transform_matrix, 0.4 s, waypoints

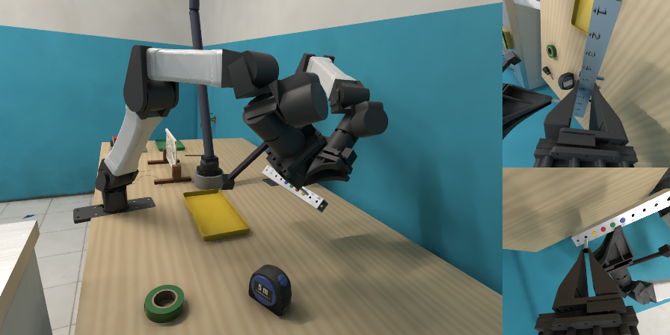R 440 -3 178, -7 78 -62, -96 11 25, 9. L 367 64 146, 8 -66 -75, -5 75 -67, 25. Camera 828 -361 384, -80 51 -33, 51 85 8
right matrix: -0.265 -0.962 -0.067 0.440 -0.613 0.114 0.782 -0.003 -0.744 0.248 -0.620 0.178; gripper: 0.009
left matrix: -0.996 -0.049 0.077 0.367 -0.088 0.745 -0.661 0.064 -0.025 -0.665 -0.746 0.146; gripper: 0.025

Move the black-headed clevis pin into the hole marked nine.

right matrix: -0.266 -0.962 -0.068 0.440 -0.614 0.115 0.781 0.002 -0.743 0.249 -0.621 0.173; gripper: 0.006
left matrix: -0.996 -0.049 0.077 0.367 -0.088 0.745 -0.661 0.065 -0.025 -0.665 -0.746 0.146; gripper: 0.015
